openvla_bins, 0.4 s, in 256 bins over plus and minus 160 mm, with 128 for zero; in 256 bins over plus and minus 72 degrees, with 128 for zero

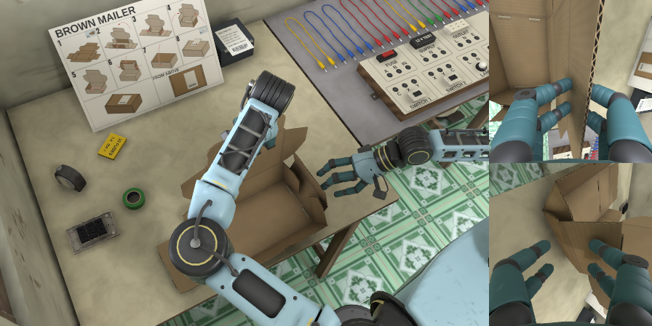R 214 50 1133, -76 40 52, -64 -32 -69, 48, tips 18 -33 131, 19 31 131, -19 32 131, -19 -32 131. L 15 -52 1027, -15 33 93, -51 -84 21, 0, tips 18 9 128, 19 -4 127, -19 -5 127, -19 8 128. Base. Camera 1098, 3 -51 -86

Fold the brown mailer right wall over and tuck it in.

131 139 124 127 140 148 138 128 126 128 128 134 128 128 131 128 128 125 128 128 128 128 128 128 128 0 128 128 128 128 128 128 128 128 128 128 128 128 128 128 128
